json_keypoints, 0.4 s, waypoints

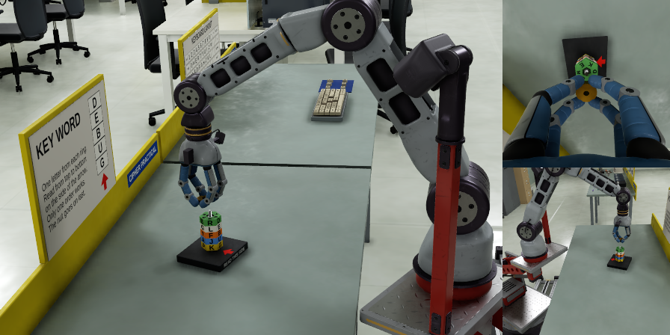R 799 239 157, -1 0 -100, -99 -17 1, 5, tips 19 -10 145, 18 11 145, -18 10 145, -18 -10 146. Base. Camera -368 1360 883, 62 -69 -38, -75 -66 -5
{"arm": {"points": [799.7, 238.9, 277.2, 811.0, 241.0, 157.1, 786.5, 236.9, 157.3], "thumb": [18.7, -9.9, 145.4], "index": [18.4, 10.9, 145.4], "middle": [-18.4, 10.2, 144.9], "ring": [-18.4, -9.9, 145.9]}, "base": [0.0, 0.0, 0.000]}

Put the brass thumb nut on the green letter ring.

{"arm": {"points": [799.7, 231.2, 271.9, 808.6, 233.0, 151.8, 788.9, 229.6, 152.0], "thumb": [18.4, -2.5, 142.5], "index": [18.4, -1.1, 140.3], "middle": [-18.4, 0.0, 140.7], "ring": [-18.4, 3.0, 140.7]}, "base": [-0.1, 0.1, 0.000]}
